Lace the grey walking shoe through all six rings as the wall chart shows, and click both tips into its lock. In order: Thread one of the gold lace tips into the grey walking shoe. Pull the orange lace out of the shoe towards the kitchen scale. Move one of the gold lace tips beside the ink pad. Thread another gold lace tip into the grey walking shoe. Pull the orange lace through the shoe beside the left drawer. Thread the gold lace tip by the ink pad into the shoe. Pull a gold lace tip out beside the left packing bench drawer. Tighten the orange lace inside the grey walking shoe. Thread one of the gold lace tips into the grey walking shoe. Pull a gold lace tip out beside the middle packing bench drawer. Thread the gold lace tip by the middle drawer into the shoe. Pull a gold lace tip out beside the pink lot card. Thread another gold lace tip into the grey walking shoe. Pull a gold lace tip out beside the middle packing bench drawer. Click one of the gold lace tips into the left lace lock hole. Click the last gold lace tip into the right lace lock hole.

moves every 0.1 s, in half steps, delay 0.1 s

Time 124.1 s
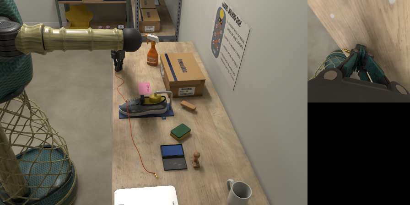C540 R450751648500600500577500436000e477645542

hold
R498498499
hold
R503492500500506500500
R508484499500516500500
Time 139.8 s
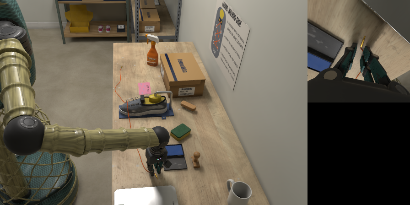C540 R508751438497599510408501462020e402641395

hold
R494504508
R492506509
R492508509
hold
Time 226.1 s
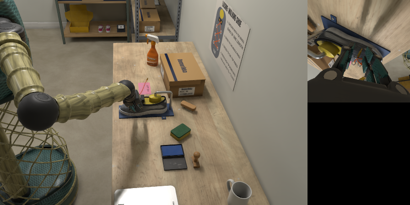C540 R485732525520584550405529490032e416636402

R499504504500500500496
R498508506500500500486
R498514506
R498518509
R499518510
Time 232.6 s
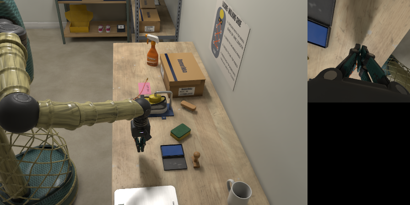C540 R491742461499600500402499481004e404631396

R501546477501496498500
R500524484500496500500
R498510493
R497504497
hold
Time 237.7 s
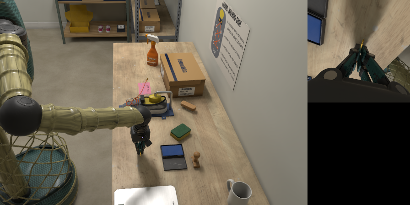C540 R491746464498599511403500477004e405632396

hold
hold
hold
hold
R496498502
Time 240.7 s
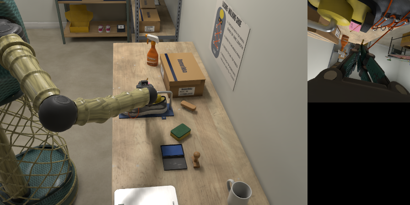C540 R492713544487542590401500486004e426642409

hold
hold
hold
hold
R497502500509500502500
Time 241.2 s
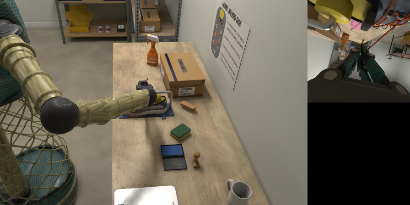C540 R491713545487539591401500486004e427642409

R500504497522500505500
R502506494535500505500
R503508490545500506500
R507512485549500507500
R510514485547502506500
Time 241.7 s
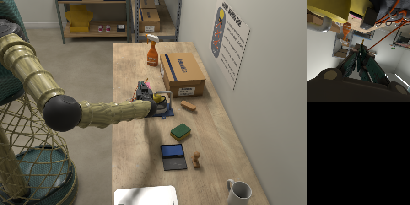C540 R491714544485513598401500485004e429644411

R510514488537502505500
R506512490523502504500
R504508493512500502500
hold
hold
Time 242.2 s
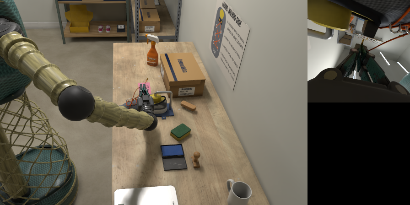C540 R493717541486489598401500486004e439642420

hold
hold
hold
hold
R493498505
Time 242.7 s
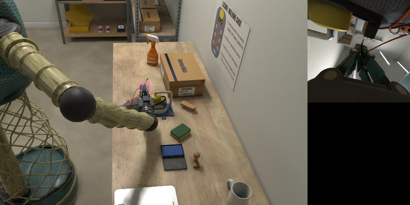C540 R493717541486488598401500486004e440642420

hold
hold
R497498503
hold
hold
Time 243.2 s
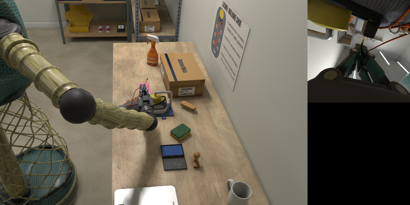C540 R493717542486489598401500486004e439642420

hold
R497504500
R497508500
R498512499
R500510500
R500506500
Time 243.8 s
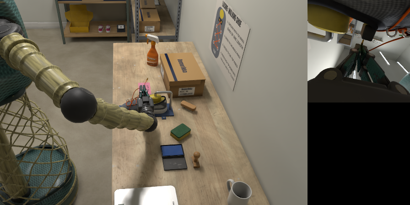C540 R493719541486489598401500486004e440642421

hold
hold
hold
hold
hold
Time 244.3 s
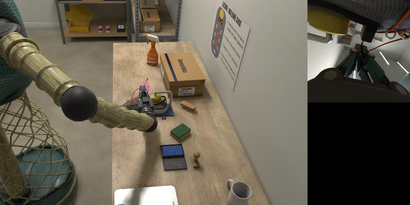C540 R493719541486489598401500486004e441642421

R501502498
R503502497
hold
hold
hold
R497502500
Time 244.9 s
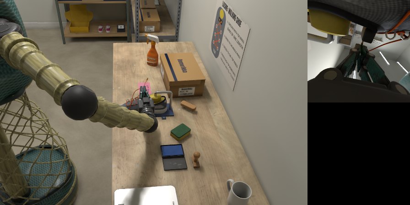C540 R493719541486489598401500486004e441642422

hold
R499504502
R499506502
R497508503
R497506503
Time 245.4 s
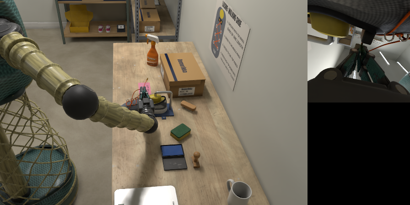C540 R493720541486489598401500486004e442642423

hold
R499508502
hold
hold
hold
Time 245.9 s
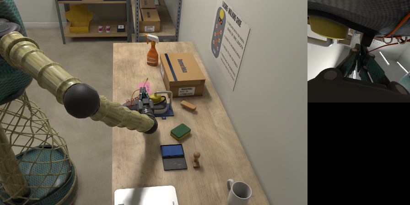C540 R493721541486488598401500486004e443642424

R500504500
R500506500
R500510500
R500514500
R500516500
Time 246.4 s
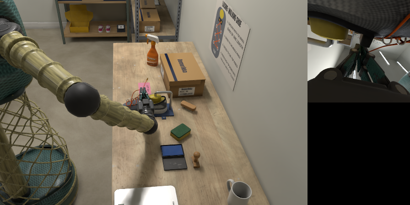C540 R493722541486488598401500486004e444642425

R499514502
hold
hold
R500504500
R500502500
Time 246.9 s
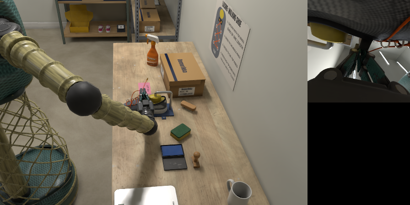C540 R493723541486488598401500486004e445642426

R500498500
R500496500498500499514
hold
hold
hold
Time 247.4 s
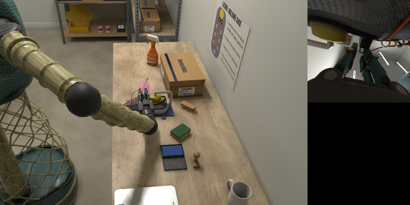C540 R493723541486489598401500486020e444642425

hold
R498494499
R497490495
R498486493
R498488493
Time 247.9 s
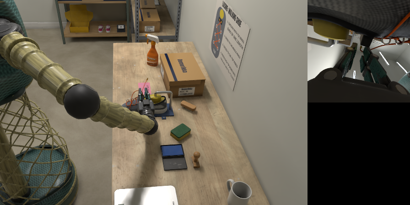C540 R493722540486489598401500486020e443642423

R497492497
hold
hold
hold
hold
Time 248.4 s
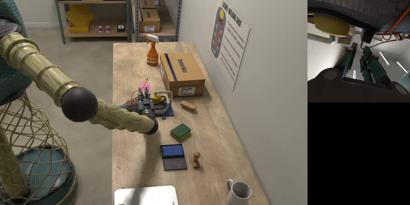C540 R493720539486489598401500486020e441642421

hold
R496500505
hold
hold
hold
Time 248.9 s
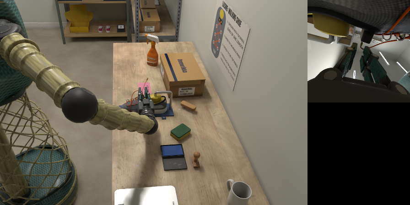C540 R493720539486489598401500486020e440642421

R498494493
R500490482497500500500
R502482470487500500500
R501476464474500497500e437504445
R500472466461498494500e425504443
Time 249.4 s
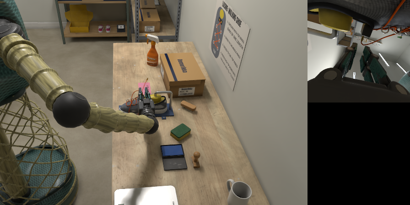C540 R494717534486495599401500486020e435643416

R502472470451498493500e429498448
R505470475447500492500e444486461
R504470477442500491500
R501470480444500492500
R500478484458500494500
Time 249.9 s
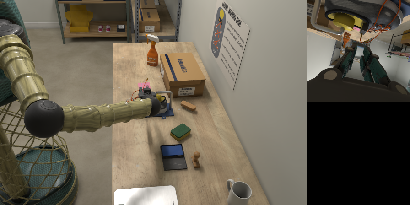C540 R495710526487541590401500486020e417641403

R500486494470498496500
R498492509474494494500
R496492523471488491500
R496492536458478485500
R497488544446474481503
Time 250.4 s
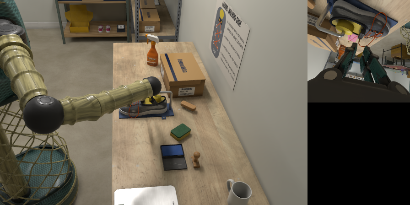C540 R495706527487568573402503480020e418637403

R497488550440472478500
R497486550438470477500
R499486551440470478500
R500488552446466481500
R500496562457458482500
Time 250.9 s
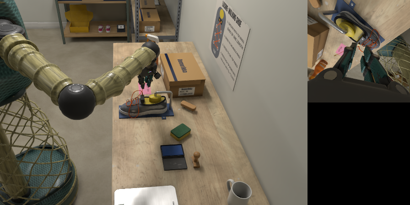C540 R495702539491597524412504452023e439637420

R499504570472448487500
R501514577485438493500
R504522579494432498500e554512576
R506528580500430500500e549516575
R506536580502430501500e547518578
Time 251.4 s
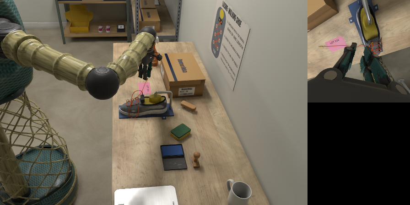C540 R495704560495600503450500413023e459639443

R504542582500430500500
R499544588501430498500
R497546591501432498500
R497548591501430498500e533524585
R498552590501430498500e529530587
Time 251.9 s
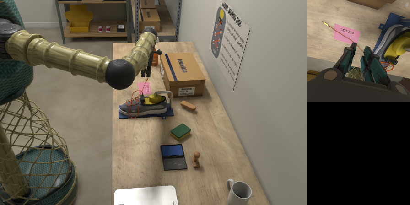C540 R496716583494600499514500401023e471643466

R501554587500430500500e526524590
R503554583500430500500e522522589
R502550585503432500500e518522588
R498552584503436500500e513526587
R498554577500440500500e509528586
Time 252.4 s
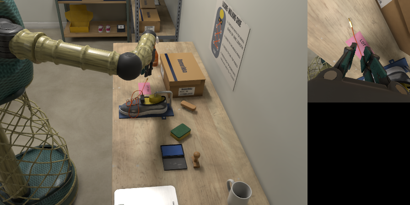C540 R497731607495600495571501430023e477650491

R501558561497450500500
R502556544496464502500
R499544526496480502500
R498526514497490500500
R499510504
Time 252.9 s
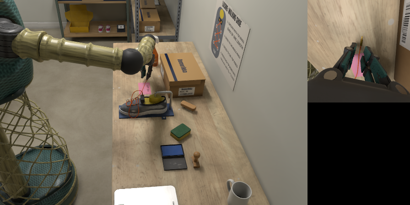C540 R497745619495599490591500459023e478656511

hold
hold
hold
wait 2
R500498500
hold
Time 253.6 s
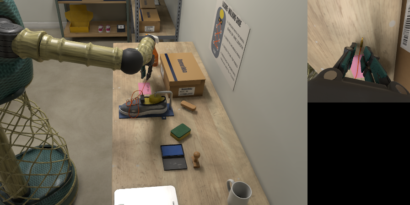C540 R497746620496599490592500460023e478656512

hold
R500508500e498510499
R498516499500500500497e499512502
R498522499e499510502
R498522499e499510504
R498518499e497514500
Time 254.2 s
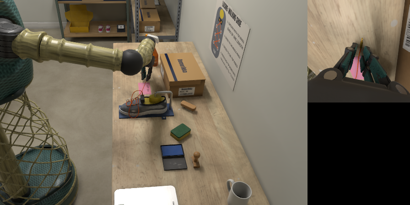C540 R497749619496599490592500460020e478658512

R498512499e499508502
hold
hold
hold
R500504500499500502490
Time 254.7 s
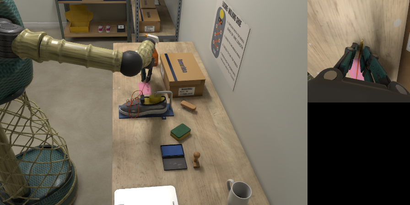C540 R497751619496599490592500460020e478659512

R499504502499500502490
R499504502500500500490
R497502500500500500490
hold
hold
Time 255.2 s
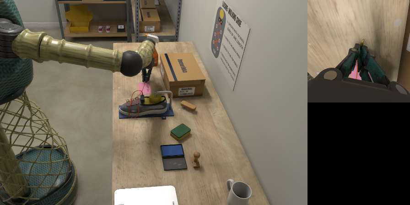C540 R497751619496599490591500460006e478659512

R499496502
R499486502
R499474502
R498468499
R498474499
hold
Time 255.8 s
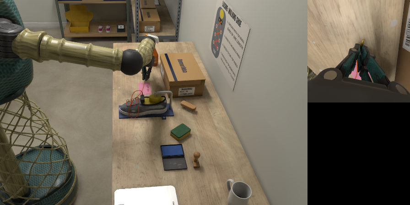C540 R497747619496599490592500460006e478657512

hold
hold
hold
R496482499e500502494
R491464498500502500500
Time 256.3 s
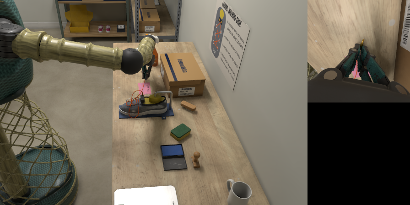C540 R497745619495599490591500460006e478656512

R483442499500506500500
R474424497500510500500e504466485
R463416500499514502500e503470484
R451416506499516502500e502474491
R439418511499520502500e503470497
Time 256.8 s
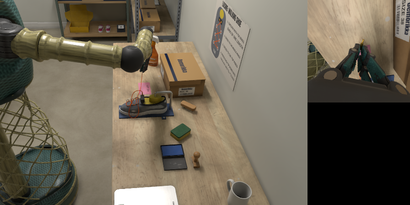C540 R492729619495599491588500453006e479650507

R429420513499524502500e503470500
R422422513496528502500e502476507
R423422514497528503500
R430420506499530502500
R438416493499534502500e501466490
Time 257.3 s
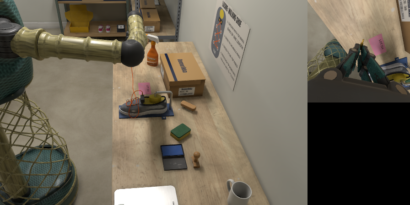C540 R473708622492599491576500435006e480642507

R451410477497538503500e499470476
R460406467497542503500e497468463
R468404457497544503500e494460454
R470408452497544503500e492464447
R474414444497544503500e489468441
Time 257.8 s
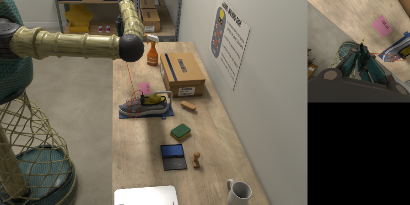C540 R460684615489599494548500412006e479632499

R478420440500544503500e486470433
R480426434500544503500e482474428
R482430428497542503500e480480424
R484436426497542503500
R486444426500542503500
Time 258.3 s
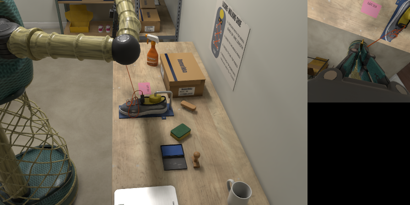C540 R455663597486599499509500400006e475625480

R490452421500540503500
R491458417500538503500
R495462415499538502500
R497466417499538502500e455508413
R497470417499538502500e453514416
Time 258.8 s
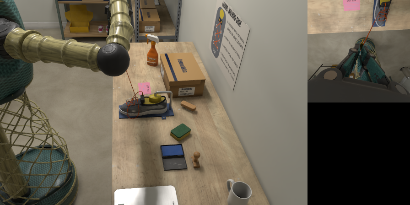C540 R453652575485599505472501404006e465623456

R498474418500536503500e450518419
R501476420500532503500
R502482423499530502500
R502490426499528502500
R505496429500528500500
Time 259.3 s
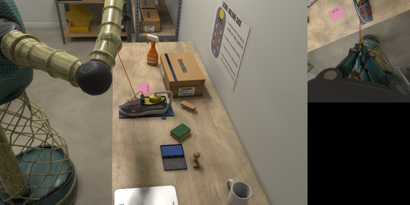C540 R454646553486598510443500418006e452628434

R507498430500526500500
R505500429499526502500
R505500431499526502500
R506500437500524500500
R503498453500516500500
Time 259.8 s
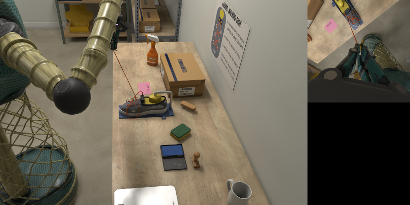C540 R456647533488598514424500435006e436634417

R500496469497510500500
R499492486497506500500
hold
hold
hold
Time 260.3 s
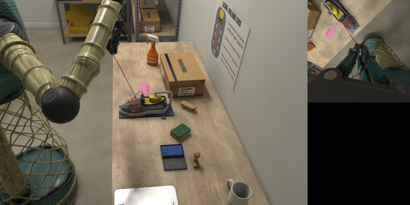C540 R457647525489598515418500443006e430637412

R499500520500502500500
R500502544498504499500
R500506578498506499500
R499508604498510499500
R498514618498510499500
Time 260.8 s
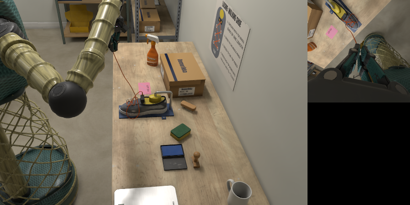C540 R457648534490598514417500445006e437634418

R499518619498510499500
R503526609500512497500e570484587
R506538599500514497500e560490581
R516558584501512498500e545500564
R522574570501512498500
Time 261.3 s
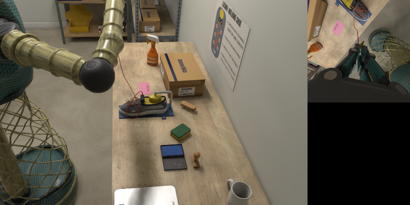C540 R457654564493599513411499454006e457627441

R525590557501514498500
R528598547501514498500
R531598531504514501500
R534598513507514501500
R538594482510514501500e479534459
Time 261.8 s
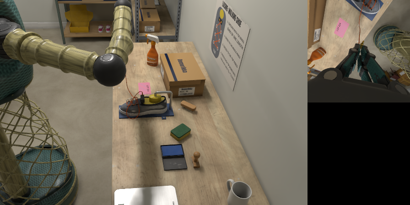C540 R465678579494599514406499465006e464630452

R539586457514514502500
R538572433520514504500
R535556417525512505500
R530538402532512506500
R525526396536510507500
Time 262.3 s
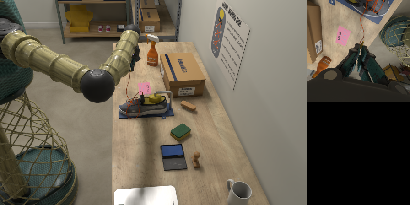C540 R475699568493595529403500477006e452637434

R524516403542508506500
R525516417548506509500
R526516438552504510500
R527514455553504508500
R525514467553504508500
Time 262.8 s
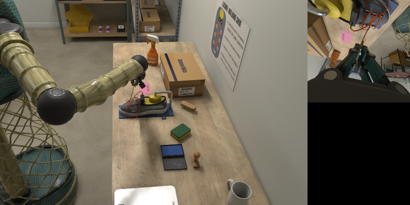C540 R482705545489576564401500483006e426637409

R525514474552504507500
R524514478552502507500
R523516482552502507500
R519516487552502507500
R516518490553500508500
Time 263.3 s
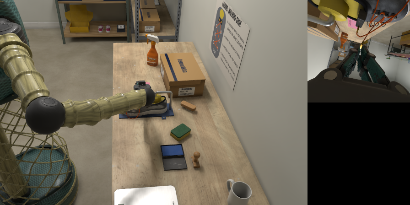C540 R489709537486536592401500485006e420643405

R516520493556500508500
R514522496552502507500
R510522498536502504500
R503518500520500501500
R496512505507500501500
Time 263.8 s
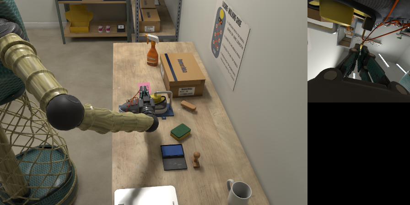C540 R494716535486492599401500486006e432645414

R493506505
hold
hold
hold
hold
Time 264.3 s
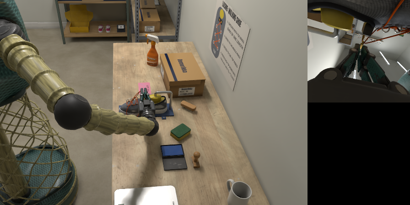C540 R494718534486489598401500486006e435644416

R494498508
R492498509
R492498506
R495500503
hold
